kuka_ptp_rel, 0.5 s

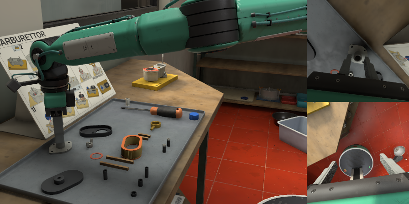R joints 101 37 -86 115 -77 96 -101, 487 -116 259, 0 0 -100, 0 -100 0, 110. L joints 82 71 -97 58 95 -77 40, 568 723 43, 0 0 -100, 79 -61 0, 32. Torso joints 579. Base. Camera -62 1171 404, 56 -75 -34, -80 -60 1

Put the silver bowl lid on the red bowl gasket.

R: PTP_REL {A1 0.10, A2 0.00, A3 0.08, A4 -0.05, A5 0.13, A6 0.09, A7 -0.02}
L: PTP_REL {A1 1.20, A2 -0.42, A3 -3.69, A4 -0.45, A5 1.81, A6 1.92, A7 -0.31}
SET_torso({t1 -1.3})
